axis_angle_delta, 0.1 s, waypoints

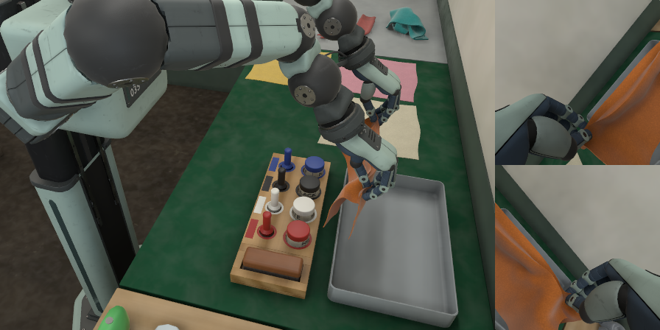R 566 -116 222, 0 -1 -100, 100 -1 0, 0, tips 13 41 101, 18 48 106, 3 47 105, -10 42 102. L 566 76 222, 1 0 -100, -100 -1 -1, 0, tips 16 -39 102, 18 -50 106, 2 -48 105, -10 -42 102. Base. Camera 526 -623 681, -22 72 -66, 96 29 -1

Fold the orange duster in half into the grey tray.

right position: 0.0 0.0 -1.1; rotation: -0.11 -0.26 0.96 0.5; thumb: 0.5 2.9 -2.1; index: -0.1 -2.4 -1.2; middle: 0.1 -1.0 -0.6; ring: 0.0 0.1 0.0
left position: 0.0 -0.1 -1.1; rotation: -0.27 -0.94 0.21 0.1; thumb: 0.2 -2.9 -2.0; index: -0.2 2.5 -1.2; middle: 0.2 1.1 -0.7; ring: 0.0 -0.1 0.0
base: 0.0 -0.1 0.0
